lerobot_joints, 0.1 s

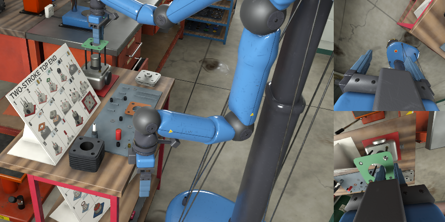R joints 21 42 62 0 -104 -8, 627 -429 1016, 0 0 -100, -23 -97 0, 26. L joints 26 -7 120 0 -113 -16, 347 347 947, 0 0 -100, 17 -99 0, 94. Torso joints 781. Base. Camera 309 1145 1775, -1 -81 -58, -100 -4 8
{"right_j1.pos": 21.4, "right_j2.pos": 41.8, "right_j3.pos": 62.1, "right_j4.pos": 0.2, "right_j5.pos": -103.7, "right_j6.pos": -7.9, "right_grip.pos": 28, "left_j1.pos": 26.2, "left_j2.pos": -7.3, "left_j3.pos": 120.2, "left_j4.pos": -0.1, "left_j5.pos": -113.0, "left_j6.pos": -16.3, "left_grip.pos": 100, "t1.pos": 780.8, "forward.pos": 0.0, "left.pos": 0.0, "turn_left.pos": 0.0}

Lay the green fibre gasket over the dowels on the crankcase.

{"right_j1.pos": 21.4, "right_j2.pos": 41.5, "right_j3.pos": 61.4, "right_j4.pos": 0.2, "right_j5.pos": -102.8, "right_j6.pos": -8.0, "right_grip.pos": 0, "left_j1.pos": 26.2, "left_j2.pos": -7.3, "left_j3.pos": 120.2, "left_j4.pos": -0.1, "left_j5.pos": -113.0, "left_j6.pos": -16.3, "left_grip.pos": 100, "t1.pos": 780.8, "forward.pos": 0.0, "left.pos": 0.0, "turn_left.pos": 0.0}
